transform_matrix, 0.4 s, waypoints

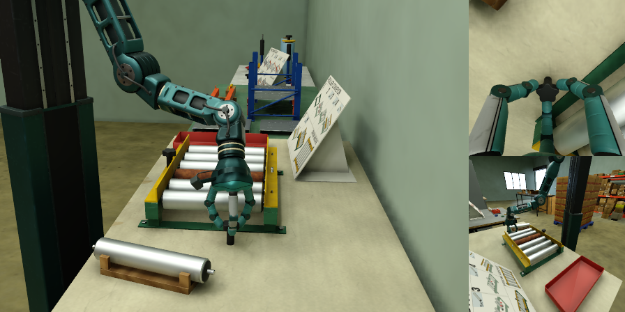R 511 6 52, 0 -1 -100, -64 77 -1, 34, tips 0 -25 153, 24 14 152, -20 12 153. Base. Camera 1078 -813 551, -53 78 -32, 82 57 1
matrix: -0.770 -0.638 0.001 0.511 -0.638 0.770 -0.006 0.006 0.003 -0.005 -1.000 0.052; gripper: 0.034; thumb: 0.000 -0.025 0.153; index: 0.024 0.014 0.152; middle: -0.020 0.012 0.153
base: 0.000 0.000 0.000

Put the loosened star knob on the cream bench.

matrix: -0.770 -0.638 -0.001 0.510 -0.638 0.770 -0.005 0.006 0.004 -0.003 -1.000 0.050; gripper: 0.045; thumb: 0.000 -0.031 0.153; index: 0.029 0.016 0.152; middle: -0.027 0.016 0.153
